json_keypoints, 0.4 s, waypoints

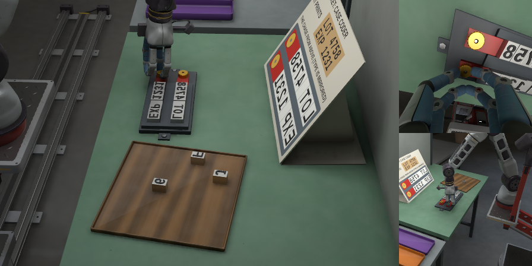R 666 231 40, -12 -5 -99, 31 -95 1, 17, tips 18 -16 146, 18 17 146, -18 5 142, -18 -5 143. Camera 857 -1201 927, -4 80 -60, 100 5 -1
{"arm": {"points": [680.2, 236.6, 159.3, 659.8, 248.9, 40.2, 671.3, 213.5, 40.4], "thumb": [17.7, -16.0, 146.4], "index": [18.4, 17.2, 146.3], "middle": [-18.4, 4.9, 142.3], "ring": [-18.4, -4.8, 142.6]}}

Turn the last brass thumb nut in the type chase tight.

{"arm": {"points": [681.1, 236.8, 159.2, 663.4, 244.9, 40.3, 666.6, 223.1, 40.3], "thumb": [18.1, 13.8, 129.7], "index": [17.4, -22.9, 121.3], "middle": [-18.4, -22.5, 124.5], "ring": [-18.4, 23.1, 123.8]}}
